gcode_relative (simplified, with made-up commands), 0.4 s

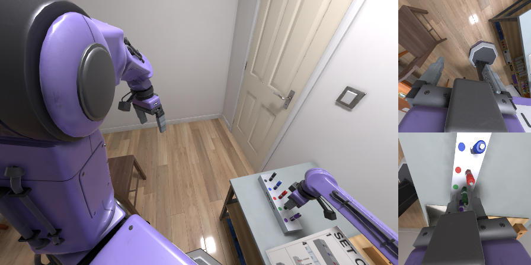R 526 -202 115, 0 0 -100, 87 -50 0, 32. L 382 411 422, 0 0 -100, 0 -100 0, 94. Base. Camera 122 42 757, 63 37 -68, 51 -86 0

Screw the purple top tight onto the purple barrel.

T1 G91 G1 X0.0 Y0.0 Z18.9 A0.0 B0.0 C6.7 S31.7
